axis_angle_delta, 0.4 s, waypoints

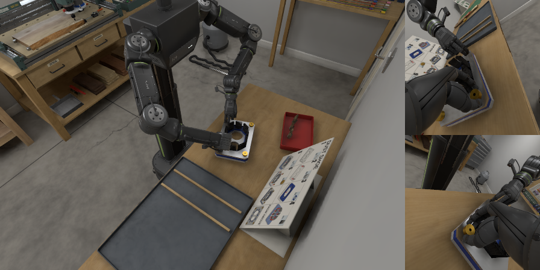R 439 -166 905, 0 -1 -100, -58 82 0, 20, tips 12 22 105, 20 54 106, 6 55 106, -8 34 56, -18 33 50. L 373 15 905, 0 0 -100, -50 86 0, 20, tips 13 -23 105, 20 -54 106, 6 -56 106, -8 -34 56, -18 -33 50. Base. Camera 831 -752 1873, -40 48 -78, 80 59 -5

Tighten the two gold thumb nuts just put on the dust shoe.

right position: 0.0 0.0 0.0; rotation: 0.01 -0.01 -1.00 22.8; gripper: 0.2; thumb: 0.2 1.8 -0.5; index: -0.1 -0.9 -0.3; middle: 0.0 -0.7 -0.3; ring: 0.0 0.0 -0.3; little: 0.0 0.0 -0.2
left position: -0.1 0.0 -0.1; rotation: 0.00 0.00 -1.00 21.1; gripper: 0.1; thumb: 0.1 -1.6 -0.5; index: -0.2 1.1 -0.3; middle: -0.1 0.8 -0.4; ring: 0.0 0.0 -0.3; little: 0.0 0.0 -0.2
base: 0.0 0.0 0.0
